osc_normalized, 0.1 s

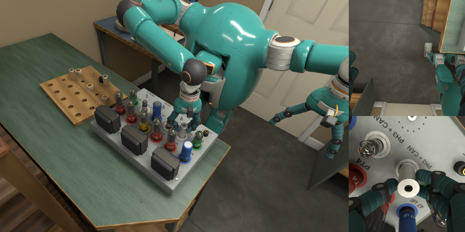R 408 92 109, -2 1 -100, -70 71 2, 21, tips 0 -20 145, 12 20 147, -12 18 146. L 342 401 273, 0 0 -100, 0 -100 0, 126, tips 0 75 145, 12 -74 147, -12 -74 147. Base. Camera 824 298 650, -59 -35 -73, -61 79 11

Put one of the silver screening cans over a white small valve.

[0.000, 0.000, 0.018, 0.000, 0.000, 0.000, 0.54, 0.000, -0.014, 0.000, 0.000, 0.011, 0.000, 0.000, 0.018, 0.000, 0.000, 0.000, 0.000, 0.000, 0.000, 0.000, -1.00, 0.000, 0.000, 0.000, 0.000, 0.000, 0.000, 0.000, 0.000, 0.000, 0.000, 0.000, 0.000]
